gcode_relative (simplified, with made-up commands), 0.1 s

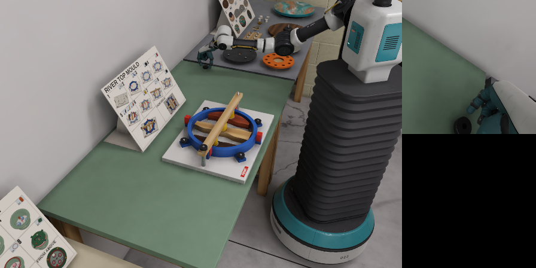R 558 -582 22, 0 0 -100, 73 -68 0, 26, tips 15 18 124, 15 75 125, 7 44 74, -10 40 66, -21 39 60. Base. Camera 964 1216 970, -16 -77 -61, -98 21 -1

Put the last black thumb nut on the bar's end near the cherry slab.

G91 G1 X0.2 Y0.7 Z-2.2 A0.0 B0.0 C0.0 S26.7
